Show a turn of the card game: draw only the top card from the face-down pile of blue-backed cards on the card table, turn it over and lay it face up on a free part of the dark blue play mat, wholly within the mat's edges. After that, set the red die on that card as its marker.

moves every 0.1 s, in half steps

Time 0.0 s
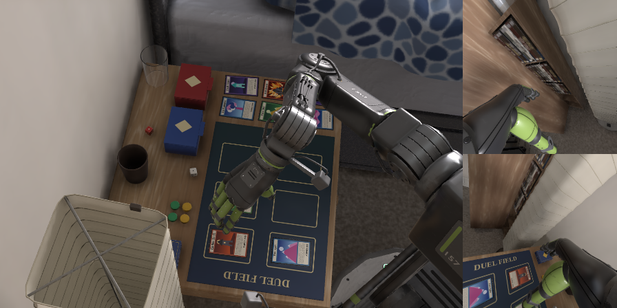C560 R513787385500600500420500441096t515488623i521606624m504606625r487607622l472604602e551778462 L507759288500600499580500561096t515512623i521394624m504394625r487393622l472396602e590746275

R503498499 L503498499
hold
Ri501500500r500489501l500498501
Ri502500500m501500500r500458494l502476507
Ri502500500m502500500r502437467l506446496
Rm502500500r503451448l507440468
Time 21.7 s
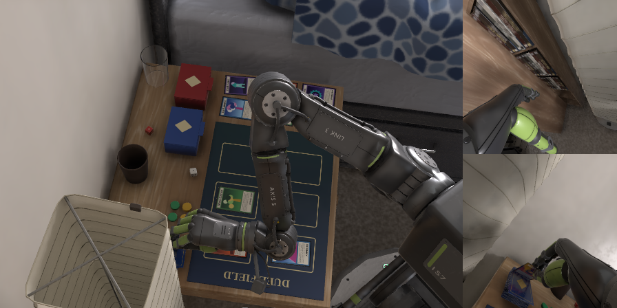C560 R477812377427568511433427509000t515538625i524552626m506553626r490540566l479539560e525743422 L507779288500600499580500561096t515512623i521394624m504394625r487393622l472396602e589766275

Rt501505498i499496498m500498498l500500499
Rt501511496i498494498m500496497r500500497l500500497
Rt502515494i497492497m500494496
Rr500500497l501500497
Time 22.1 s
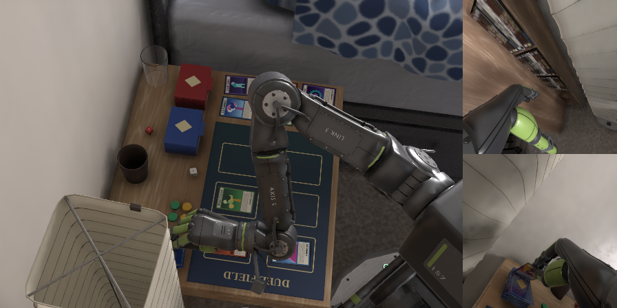C560 R477812377427568511433427509000t515540624i524551626m507552625r490540564l479539558e525743422 L507779288500600499580500561096t515512623i521394624m504394625r487393622l472396602e589766275

Ri498491497m499493497r500500497l501501497
hold
Rr500500497l500500498
Rt502515495i498494498r500501497l500500498
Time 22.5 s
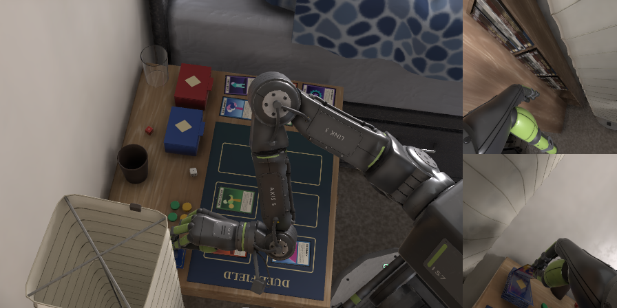C560 R477812377427568511433427509000t515539625i524549625m506552625r490540560l479540555e525743422 L507779288500600499580500561096t515512623i521394624m504394625r487393622l472396602e589766275

hold
Rt502516494r500501498l500501498
hold
hold
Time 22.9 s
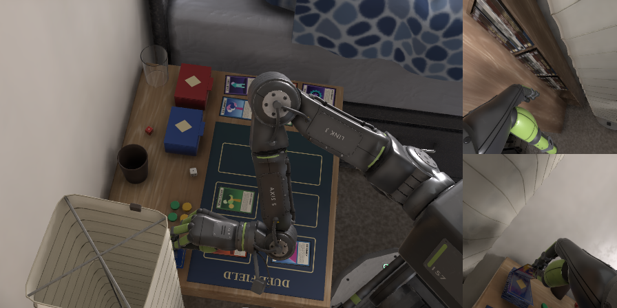C560 R477812377427568510433427509000t515540624i524549625m506552625r490541558l478541552e525743422 L507779288500600499580500561096t515512623i521394624m504394625r487393622l472396602e589766275

Rr499501499l500501499
hold
hold
Rr500501499
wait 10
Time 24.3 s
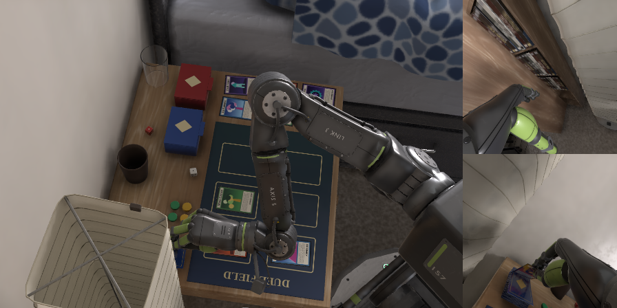C560 R477812377427568510433427509000t515540624i524549625m506552625r490543556l478542551e525743422 L507779288500600499580500561096t515512623i521394624m504394625r487393622l472396602e589766275

hold
hold
hold
hold
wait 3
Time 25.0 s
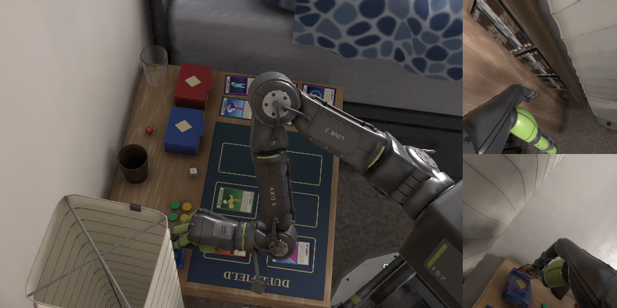C560 R477812377427568510433427509000t515540624i524549625m506552625r490543556l478542551e525743422 L507779288500600499580500561096t515512623i521394624m504394625r487393622l472396602e589766275

hold
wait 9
R501488498499500497500
R503478499498500495500
R507464503498500488500
